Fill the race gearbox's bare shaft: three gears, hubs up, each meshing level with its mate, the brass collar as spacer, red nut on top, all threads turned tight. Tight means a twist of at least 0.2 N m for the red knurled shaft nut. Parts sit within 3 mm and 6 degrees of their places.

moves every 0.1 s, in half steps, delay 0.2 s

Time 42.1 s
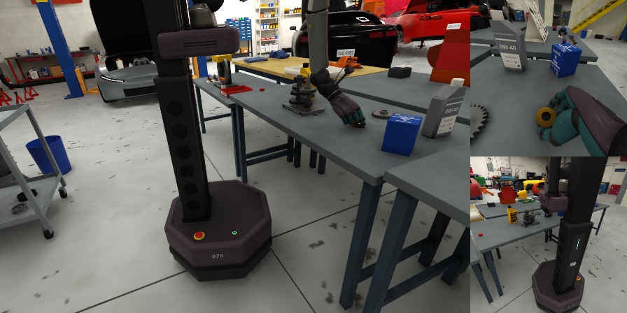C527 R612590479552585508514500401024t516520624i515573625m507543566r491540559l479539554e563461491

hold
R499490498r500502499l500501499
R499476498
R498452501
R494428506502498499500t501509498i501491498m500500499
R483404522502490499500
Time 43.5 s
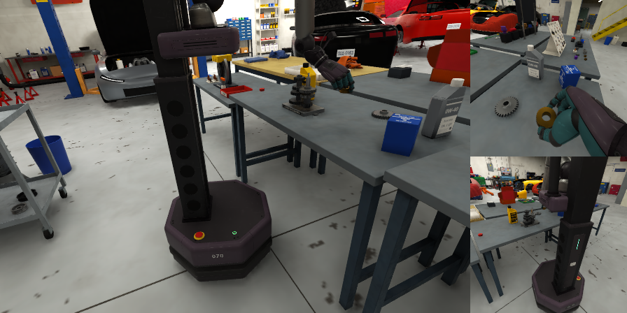C527 R601557496548585522541501409024t515520624i515572625m507545563r490543556l478542551e554430493

R439424592500460500500
R432448599500460500500
R429470605502462499500
R429490603502466499500
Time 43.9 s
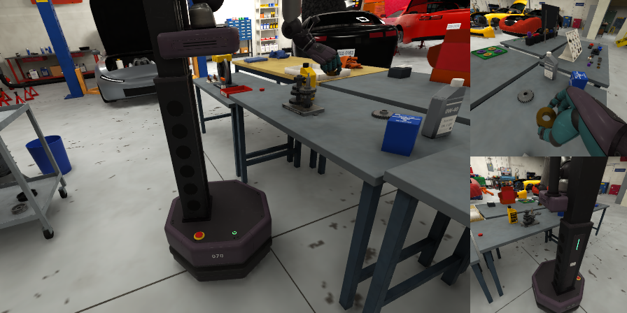C527 R591543511542585532560501420024t515520624i514572625m507545563r490543556l478542551e545416496

R435502597502472499500
R447508578500480500500
R459508559500488500500
R476506534
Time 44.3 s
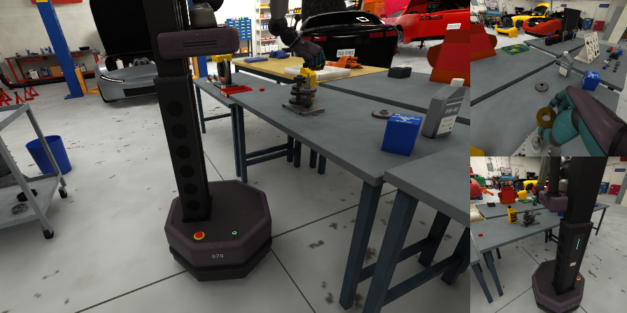C527 R580541528535585540574500433024t515520624i514572625m507545563r490543556l478542551e542413503

R486502516
hold
hold
hold
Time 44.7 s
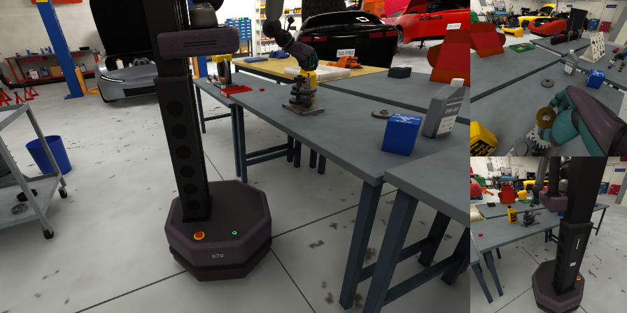C527 R576542535534585541576500436024t515520624i514572625m507545563r490543556l478542551e543415508

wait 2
R499508498
R499520498498498501500
R499530498
R500532500
R499528498
